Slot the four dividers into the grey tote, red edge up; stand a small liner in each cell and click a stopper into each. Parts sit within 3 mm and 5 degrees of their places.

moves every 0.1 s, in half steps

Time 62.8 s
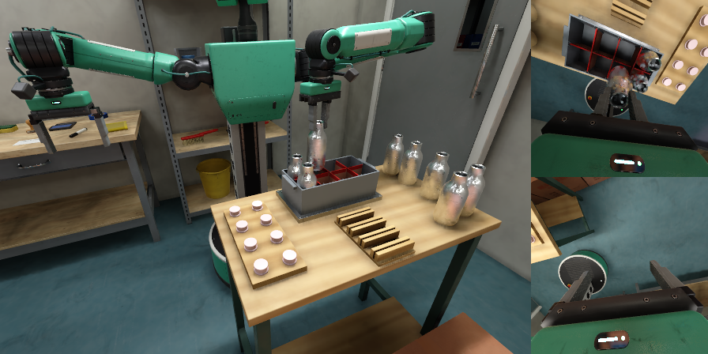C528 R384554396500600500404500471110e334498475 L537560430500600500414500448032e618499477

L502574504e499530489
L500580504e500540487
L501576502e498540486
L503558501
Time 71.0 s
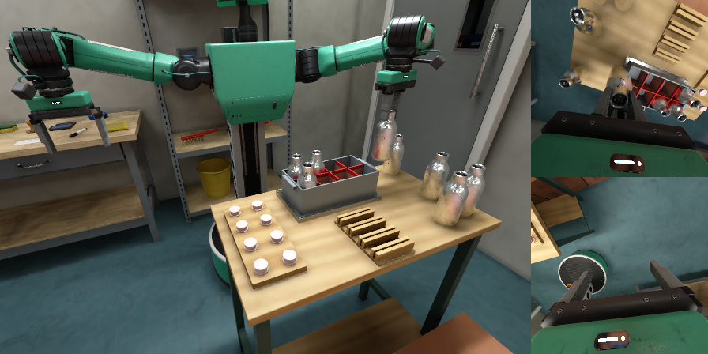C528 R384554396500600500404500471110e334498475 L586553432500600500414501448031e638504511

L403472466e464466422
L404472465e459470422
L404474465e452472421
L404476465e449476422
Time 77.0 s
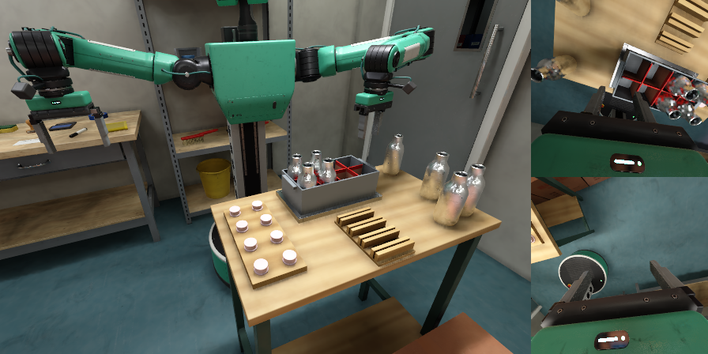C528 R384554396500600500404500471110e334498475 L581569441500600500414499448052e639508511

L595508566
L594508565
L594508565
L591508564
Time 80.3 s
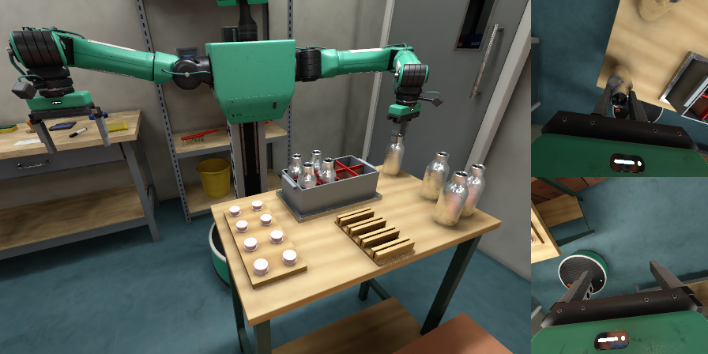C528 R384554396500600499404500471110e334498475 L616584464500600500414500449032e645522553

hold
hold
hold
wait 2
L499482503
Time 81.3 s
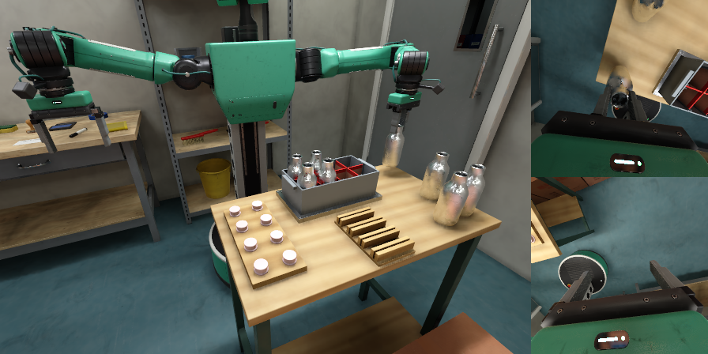C528 R384554396500600499404500471110e334498475 L612572463500600500414500448032e645519550

L426424468
L414438462
L409448461e493454413
L405454460e486452407
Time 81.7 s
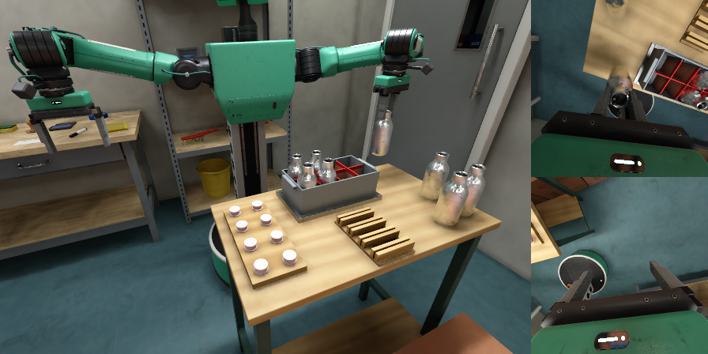C528 R384554396500600500404500471110e334498475 L595558455500600500414500449032e644510534

L403458461e478450404
L402460459e473454403
L404460459e466454403
L402466459e460456404
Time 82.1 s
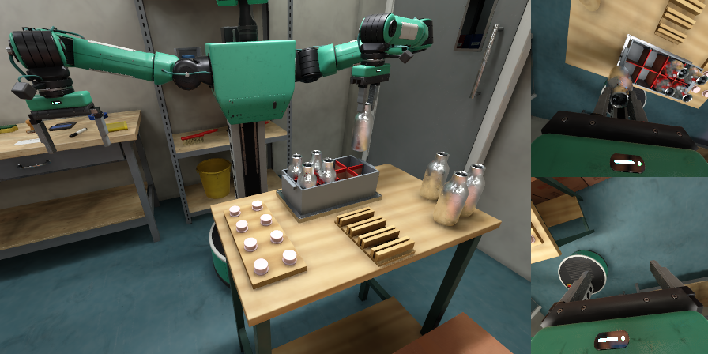C528 R384554396500600500404500471110e334498475 L574550446500600501414500448032e638500513

L402474459e455460408
L413492463e454474415
L429508471e461488430
L457520483e477500455
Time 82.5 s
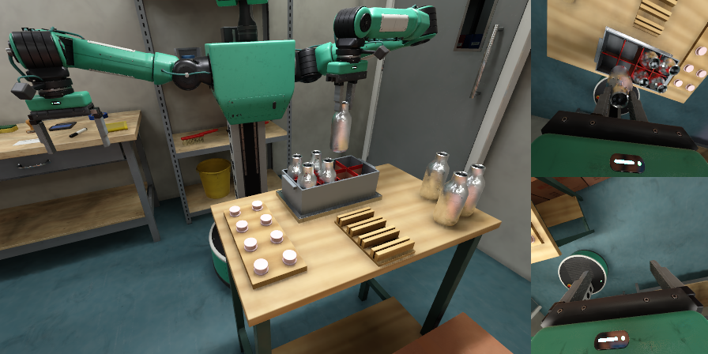C528 R384554396500600500404500471110e334498475 L555548438500600501414500449032e628494495

L484522494e491506480
L498514501
L502504504
hold
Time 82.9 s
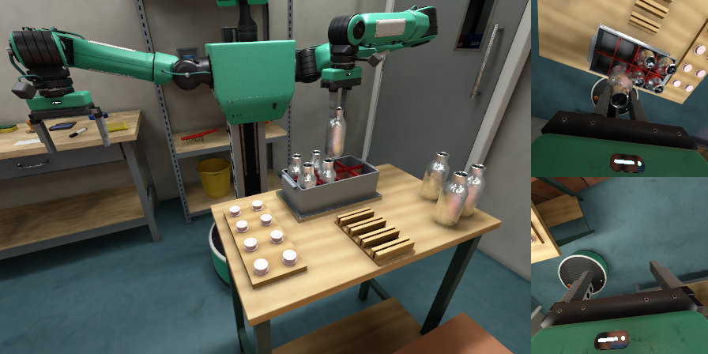C528 R384554396500600499404500471110e334498475 L552551437500600500414500449032e627494493

hold
hold
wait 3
L502498504
L503498505
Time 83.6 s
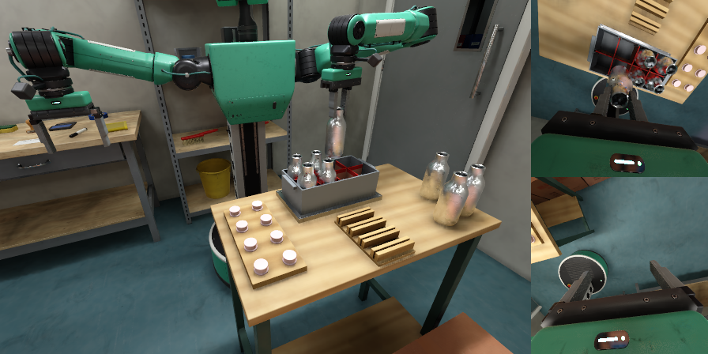C528 R384554396500600500404500471110e334498475 L552551437500600500414500449032e627494493

hold
hold
hold
L501510502
L501522502
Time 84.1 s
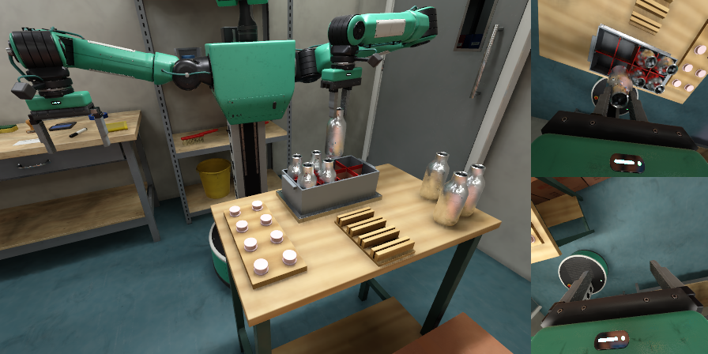C528 R384554396500600499404500471110e334498475 L552552437500600500414500449032e627495493

L501532502
L500538500
L499546503
L499552503
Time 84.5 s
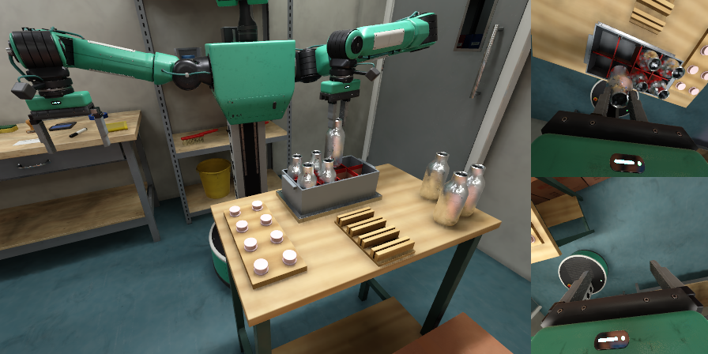C528 R384554396500600500404500471110e334498475 L552560437500600500414500448032e628499491

L501562502e502524490
L503570501e501528488
L502570504e501532488
L502560504e499530489
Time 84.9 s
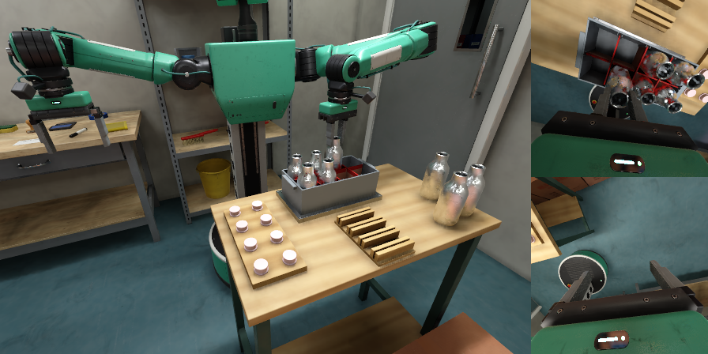C528 R384554396500600500404500471110e334498475 L552575437500600500414500449032e628505489

L501542502e498522490
L501524502e500512496
L502510504
hold
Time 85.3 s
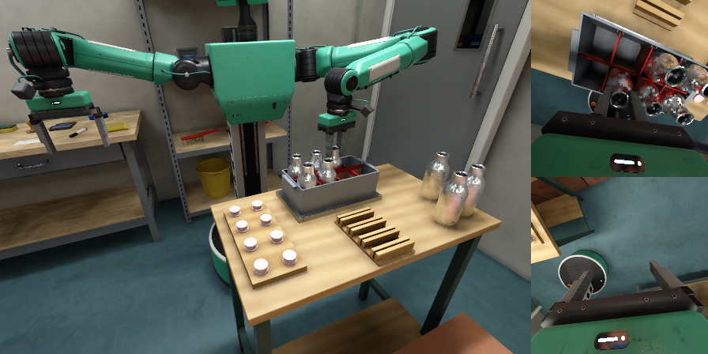C528 R384554396500600500404500471110e334498475 L552582437500600500414500449032e628508488

L501498502
hold
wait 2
L501502502
L501506502500500500520
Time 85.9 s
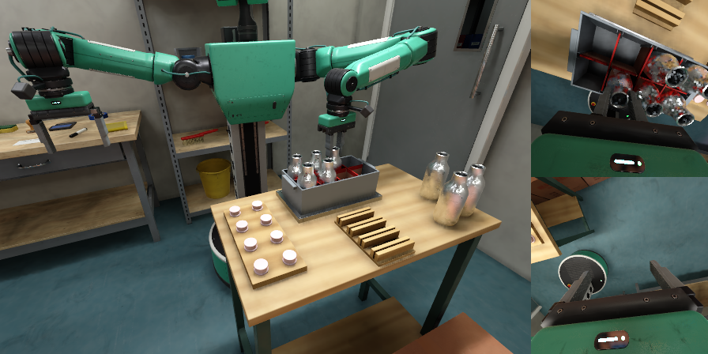C528 R384554396500600500404500471110e334498475 L552582437500600500414500449035e628508488

L501506502
hold
hold
L502496504
L502484504
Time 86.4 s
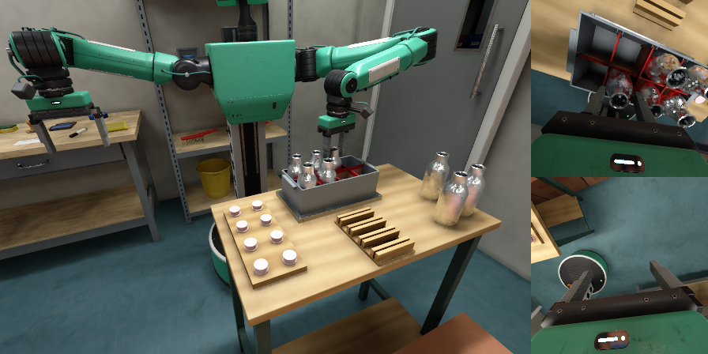C528 R384554396500600500404500471110e334498475 L552583437500600500414500449052e628509488

L503470501
L509450500
L522436499
L550438494498498501500
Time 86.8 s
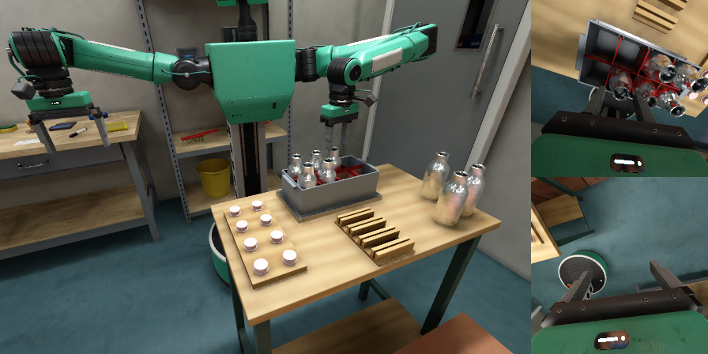C528 R384554396500600500404500471110e334498475 L554573436500600500414500449052e629505491

L579456490e527490554
L597476486500496500500e528500555
L603490483500492500500e526510552
L603502483500492500500e524518546
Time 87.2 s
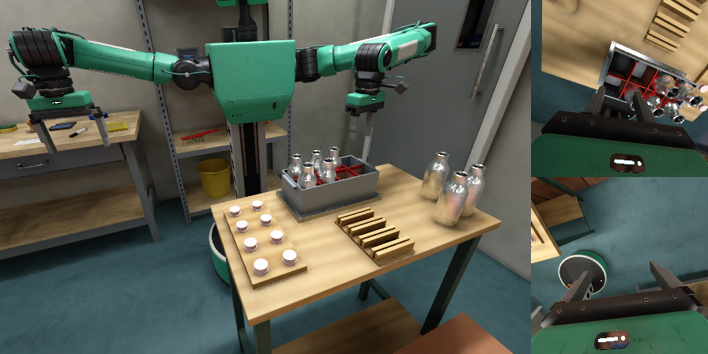C528 R384554396500600499404500471110e334498475 L573567433499600500416499446052e635505502

L603506483500492500500e519514542
L603508483499492498500
L603508483499490498500
L605510484499490498500
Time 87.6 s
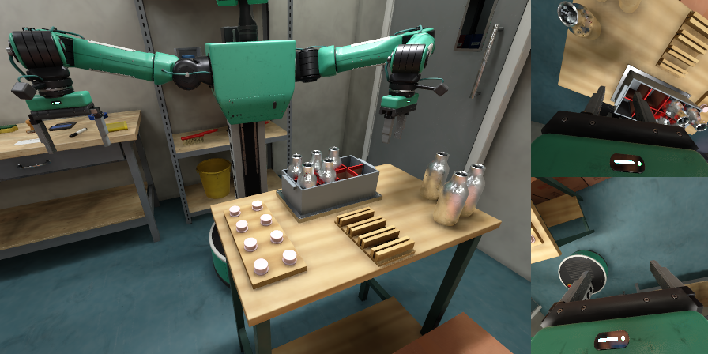C528 R384554396500600499404500471110e334498475 L595569429499600500420499440052e639508511

L605508484499492498500
L603508483500492500500
L598508483500492500500e503506505
L586506487e501502502
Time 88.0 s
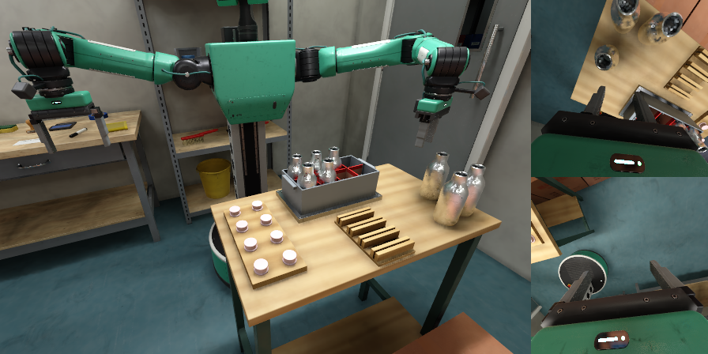C528 R384554396500600499404500471110e334498475 L617571425499600500424499435052e641511515

L574504488499498498500e499500498
L552502494499498498500
L531500496
hold
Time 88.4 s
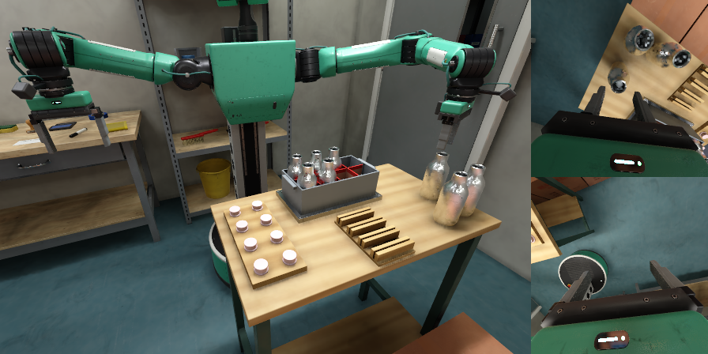C528 R384554396500600499404500471110e334498475 L629572422499600500424499434052e641511515

L503498501
hold
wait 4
L498498501
hold
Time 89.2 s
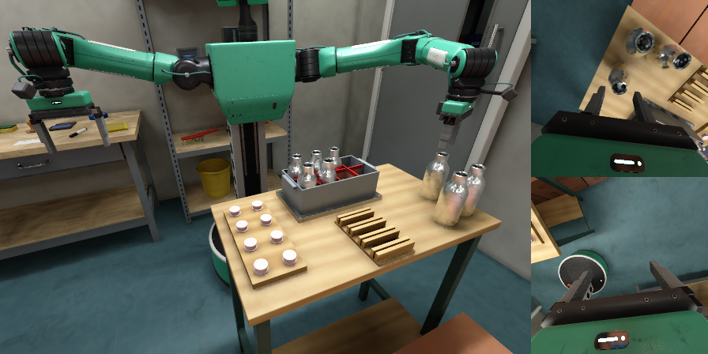C528 R384554396500600499404500471110e334498475 L629572422500600500424500435052e641511515

L498498501
hold
hold
L501510502
L502524504
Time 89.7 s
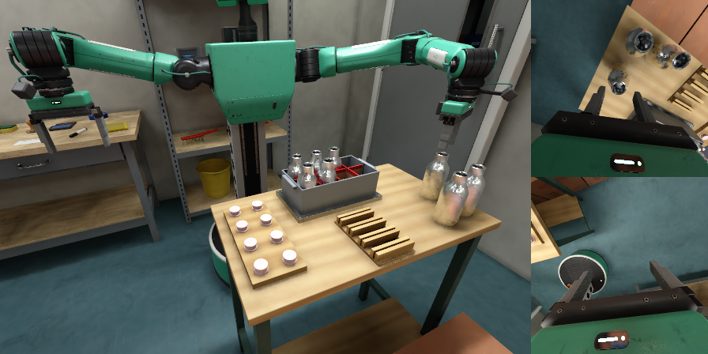C528 R384554396500600499404500471110e334498475 L629573422500600500424500435052e641512515

L502542504
L502550504
L501540502
L501524502
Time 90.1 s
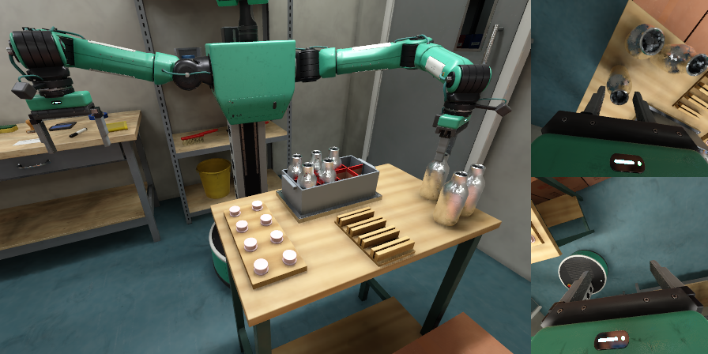C528 R384554396500600499404500471110e334498475 L629582422500600500424500434052e641515514

L499510503
hold
hold
L501498502500500500460
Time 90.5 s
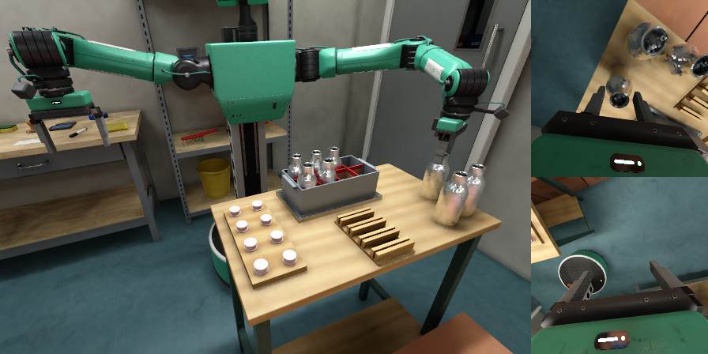C528 R384554396500600499404500471110e334498475 L629584422500600500424500434052e641515514

L501498502500500500460
L499498503500500500460
L499498503500500500468
hold
hold
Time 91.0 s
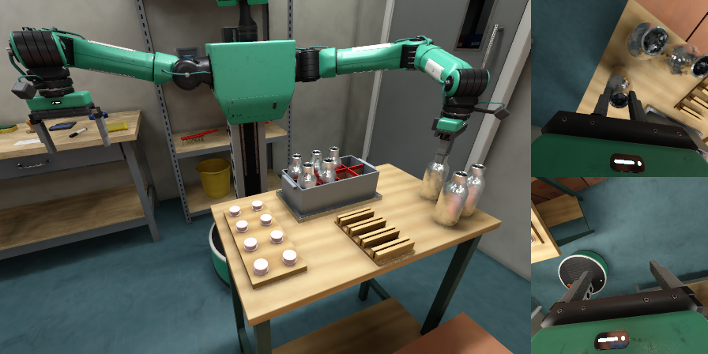C528 R384554396500600500404500471110e334498475 L629584422500600500424500434032e641515514

L498482501
L496464502
L480436500
L461418502e495470494
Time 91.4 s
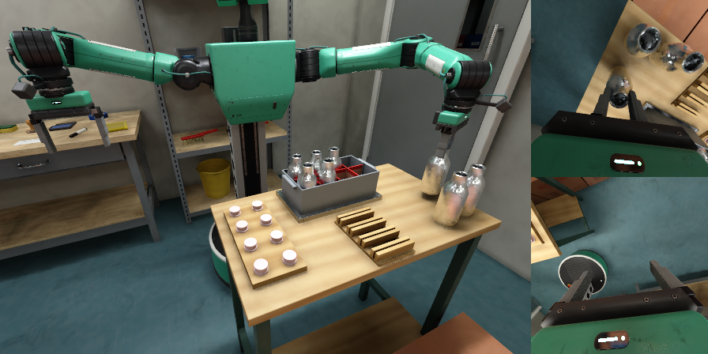C528 R384554396500600500404500471110e334498475 L628577422500600500425500434032e641513515

L436416501e491464486
L417426501e488464479
L403440501
L397450501
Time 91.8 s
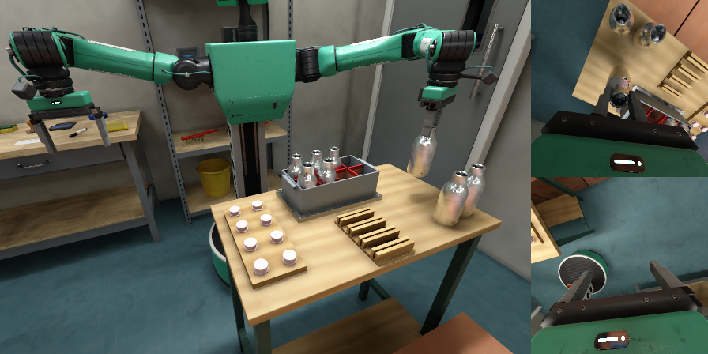C528 R384554396500600500404500471110e334498475 L611561422500600500424500435032e639506512

L394458500
L394462499
L394464499e474470453
L394464500e471468452
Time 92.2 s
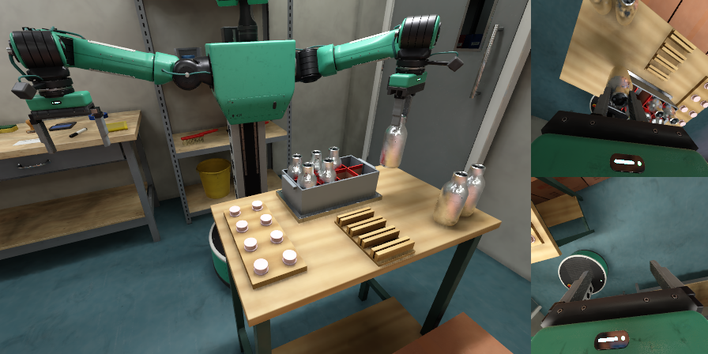C528 R384554396500600500404500471110e334498475 L588553422500600500424500435032e634501503

L393468501e467470447
L393474501e463472444
L403488501e462478447
L419500500
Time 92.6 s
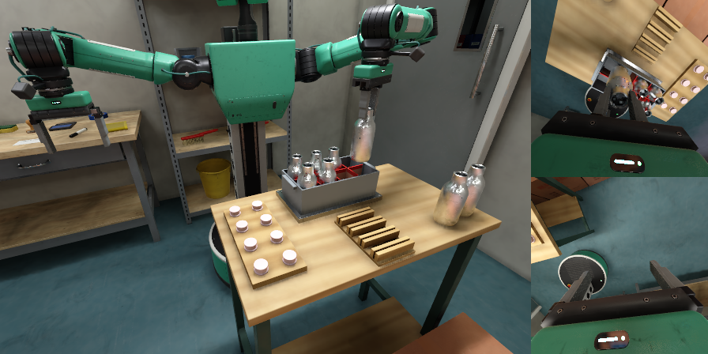C528 R384554396500600499404500471110e334498475 L566548421500600500424500434032e627494492

L450514501
L478518504
L495512504
hold
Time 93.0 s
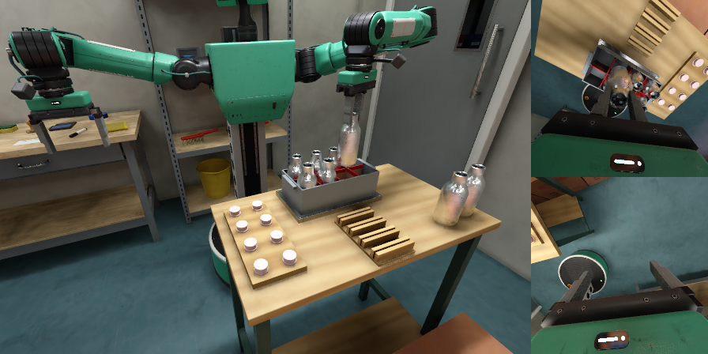C528 R384554396500600500404500471110e334498475 L558551421500600500424500434032e624495488

L501498502
hold
hold
hold
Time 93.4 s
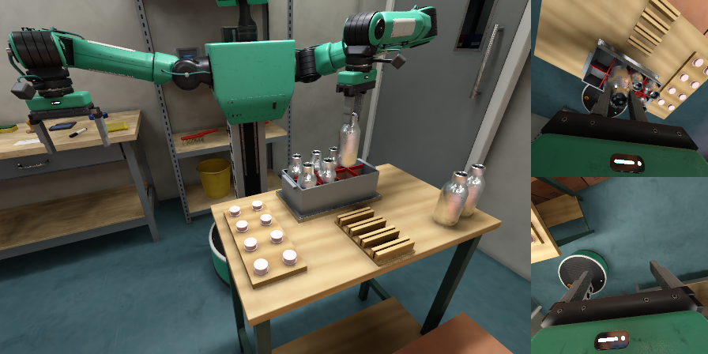C528 R384554396500600500404500471110e334498475 L558551421500600500424500435032e624495488

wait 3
L503498503
hold
hold
L502498504
hold
L502500504
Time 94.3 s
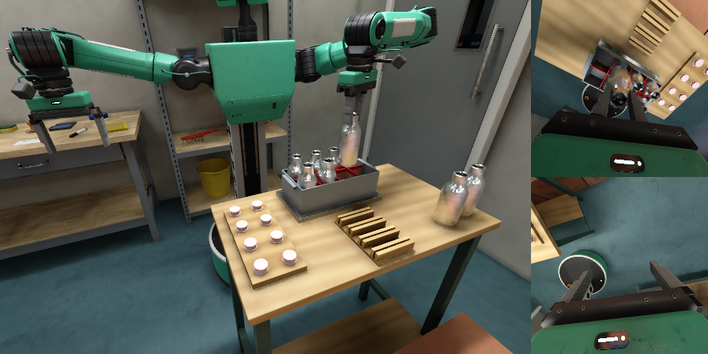C528 R384554396500600500404500471110e334498475 L559551421500600500424500435032e625495488

L501510502
L501520502
L499532503
L499538503
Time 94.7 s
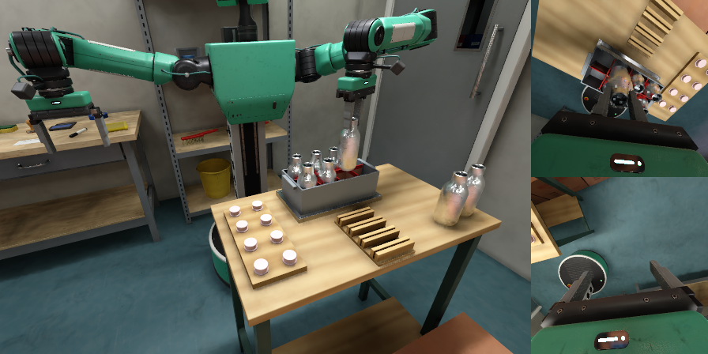C528 R384554396500600500404500471110e334498475 L558556421500600500424500435032e625497487

L501544502
L501550502
L501562502e499522489
L501572502
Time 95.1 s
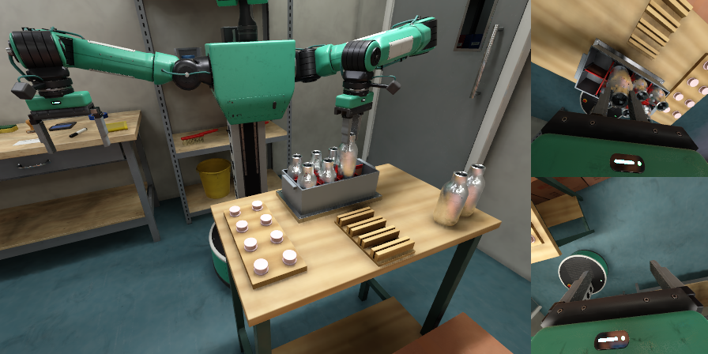C528 R384554396500600500404500471110e334498475 L558567421500600500424500434032e625502486

L501568502
L502560504
L502542504
L502526504
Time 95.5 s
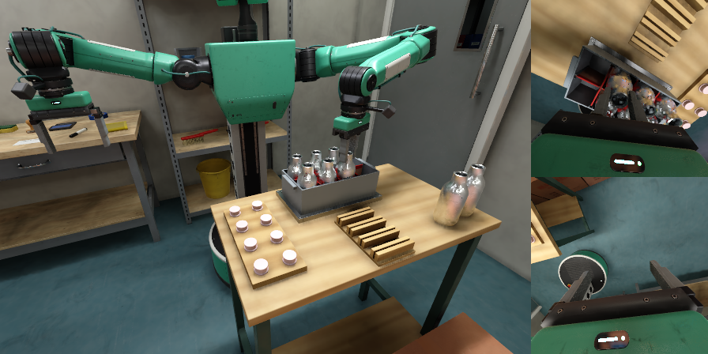C528 R384554396500600500404500471110e334498475 L558580421500600500424500435032e626508484

L501510502
hold
hold
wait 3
L503498501
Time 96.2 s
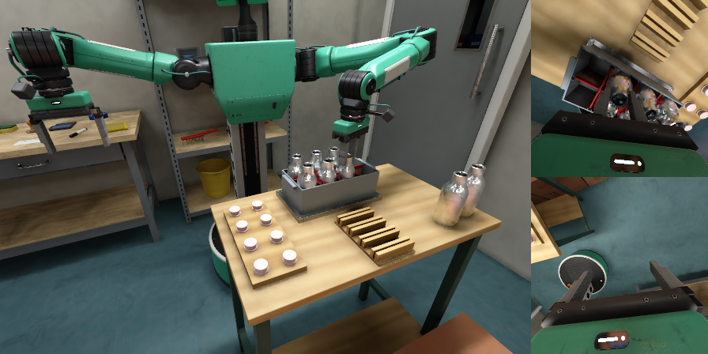C528 R384554396500600500404500471110e334498475 L558582421500600500424500435032e626509484

L503502501
L501506502500500500520
hold
hold
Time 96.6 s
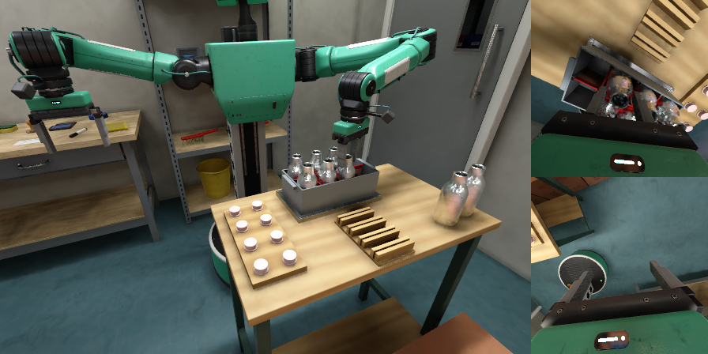C528 R384554396500600500404500471110e334498475 L558583421500600500424500435052e625509483

hold
L501496502
L501484502
L503470501
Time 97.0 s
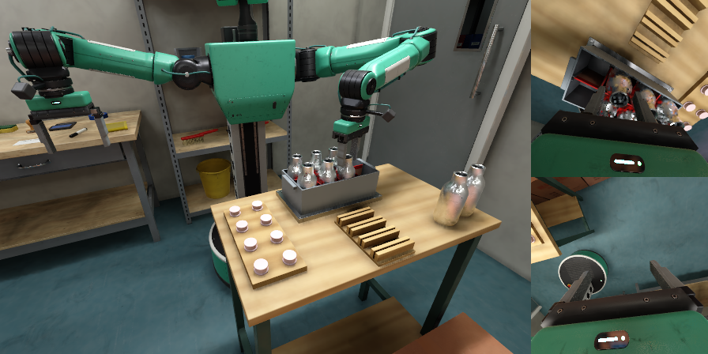C528 R384554396500600500404500471110e334498475 L558581421500600500424500435052e625509484

L511452499
L523440494e505472515
L551446481500498500500e507476519
L577462467500494500500
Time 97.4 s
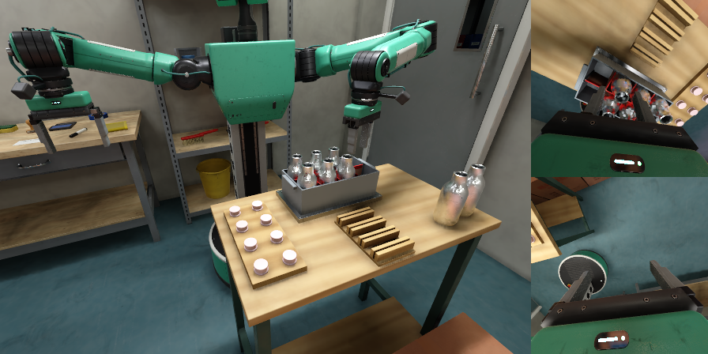C528 R384554396500600499404500471110e334498475 L566570417500600500425500434052e627504487

L593482459500492500500
L599494457500492500500
L600502458500492500500
L598504459499490498500
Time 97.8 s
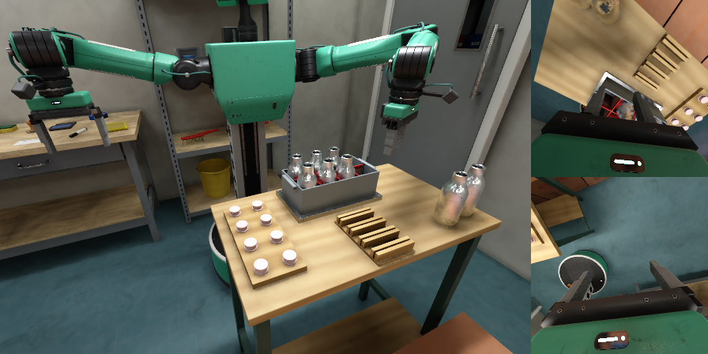C528 R384554396500600499404500471110e334498475 L587569408499600501429500429052e629506490

L597506457499490498500e500510496
L599506457499490498500e496506491
L597506457497490499500e493508485
L595506458497490499500
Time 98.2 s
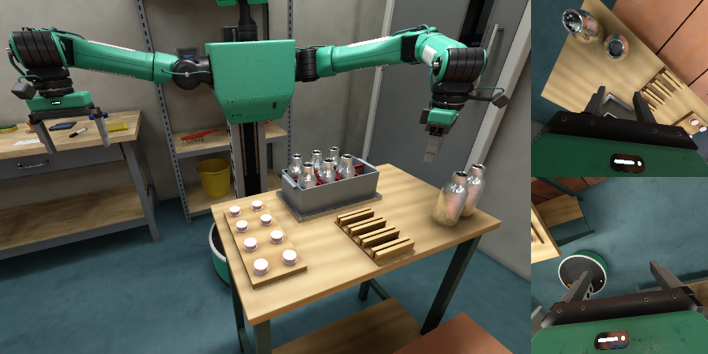C528 R384554396500600499404500471110e334498475 L607571398500600500435500424052e629508489

L584504463
L570504470500496500500
L550502479
L530500488499500498500
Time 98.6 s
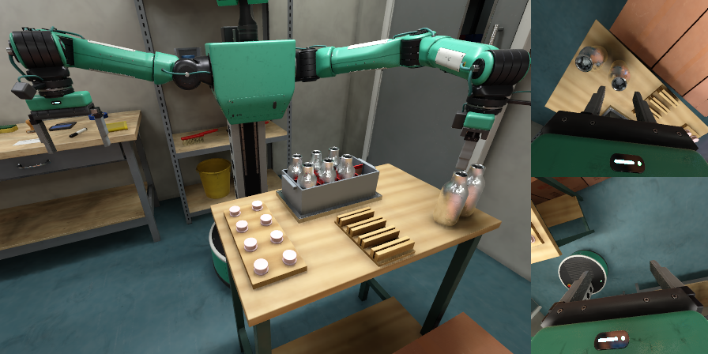C528 R384554396500600499404500471110e334498475 L621572392499600500437500422052e627510485

L514500496
hold
hold
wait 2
L501510502
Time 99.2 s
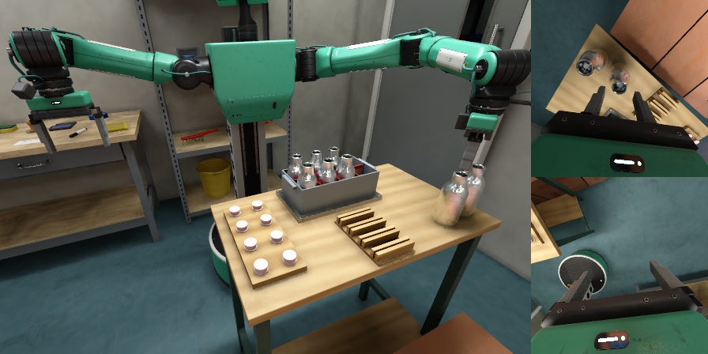C528 R384554396500600500404500471110e334498475 L622572391500600500437500422052e626510485

L501524502
L501542502
L501548502
L501542502
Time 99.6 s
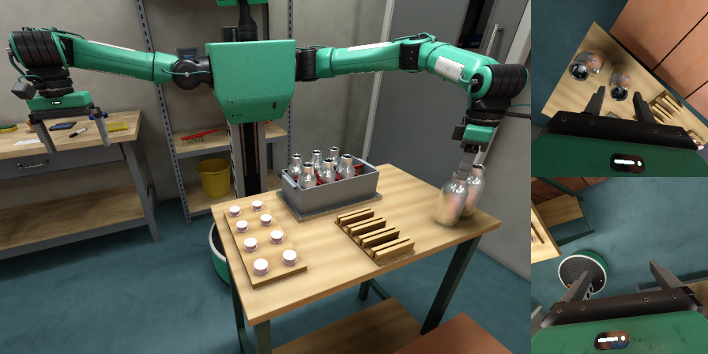C528 R384554396500600500404500471110e334498475 L622580391500600500437500422052e627514484

L501526502
L500510504
hold
hold
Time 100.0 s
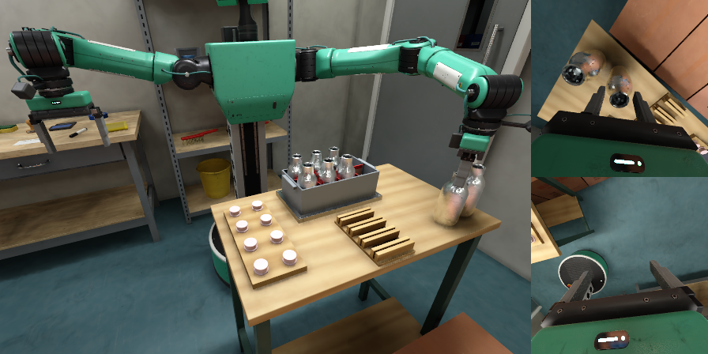C528 R384554396500600499404500471110e334498475 L622584391500600500437500422052e627516484

L501498502500500500460
L501498502500500500460
L501498502500500500460
hold
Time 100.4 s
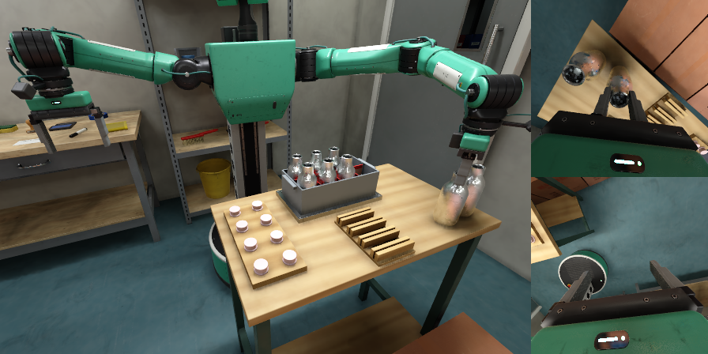C528 R384554396500600500404500471110e334498475 L622584391500600500437500422031e627516484

hold
hold
L499486503
L496468506
L487444515
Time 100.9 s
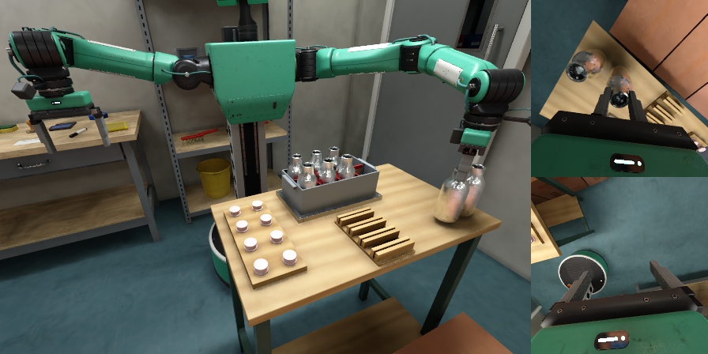C528 R384554396500600500404500471110e334498475 L621580392500600500437500422031e627514484

L473426528e507462521
L458422542e512458532
L446430556e516462539
L436442562
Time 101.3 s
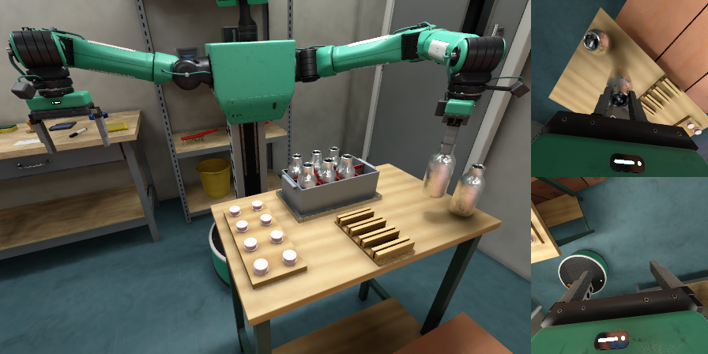C528 R384554396500600500404500471110e334498475 L612564401501600500437500422031e630506492

L432450567
L428458568
L427462571
L427462571
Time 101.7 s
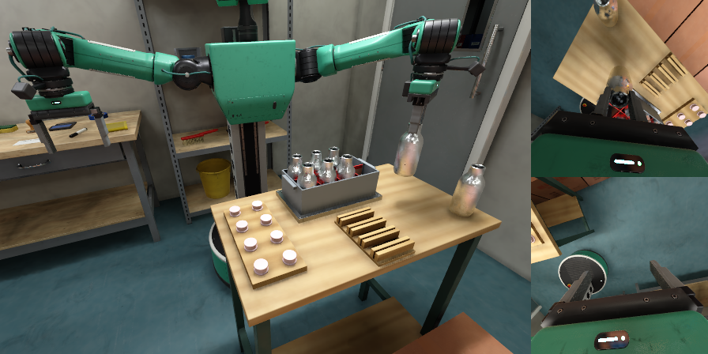C528 R384554396500600500404500471110e334498475 L596556415501600500437500422031e634502500

L427462571
L427464571e504478522
L427466571e503478521
L425470572e500480515
